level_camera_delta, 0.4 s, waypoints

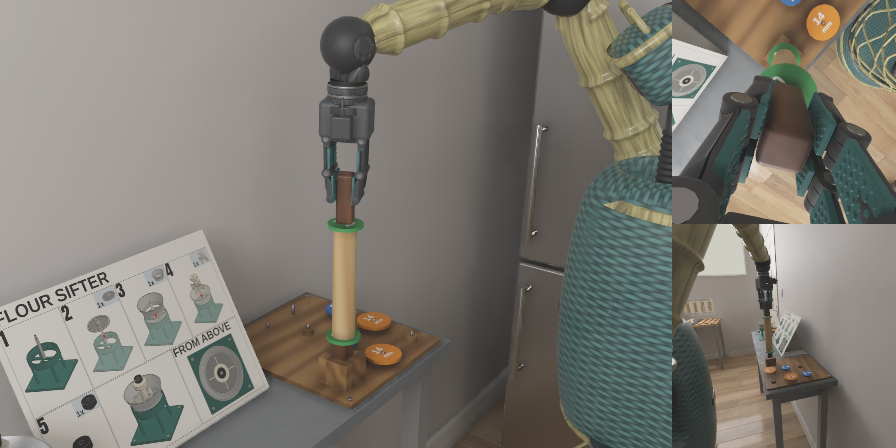R 21 416 1289, 0 100 0, 98 0 -22, 27. Camera 1602, 0 35 94, 100 -1 0

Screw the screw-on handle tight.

R500499500500578501522
